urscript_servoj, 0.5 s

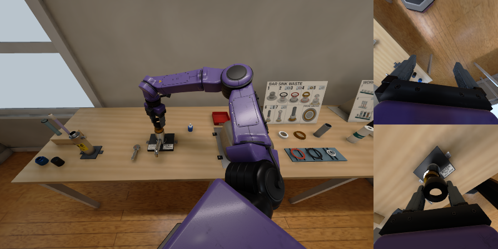R joints 127 47 46 90 88 90 82, 549 -301 194, 0 0 -100, -98 -21 0, 54. L joints 164 -13 -28 90 49 -98 2, 476 344 399, 0 0 -100, 0 100 0, 94. Torso joints 707. Base. Head -46 45. Camera 106 -58 665, 48 -51 -71, -73 -69 0
servoj([2.2089, 0.8268, 0.8038, 1.5786, 1.5328, 1.5727, 1.4276]) # right
rq_move(108) # right
servoj([2.8555, -0.2282, -0.4970, 1.5716, 0.8574, -1.7103, 0.0337]) # left
rq_move(0) # left
set_torso([0.707])
set_base([0.000, 0.000, 0.0000])
set_head([-0.8111, 0.7933])

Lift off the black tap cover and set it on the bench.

servoj([2.4671, 1.1373, 0.6912, 2.0961, 1.3543, 1.6508, 1.8221]) # right
rq_move(135) # right
servoj([2.8541, -0.2275, -0.4971, 1.5700, 0.8574, -1.7104, 0.0340]) # left
set_base([0.000, 0.000, -0.0005])
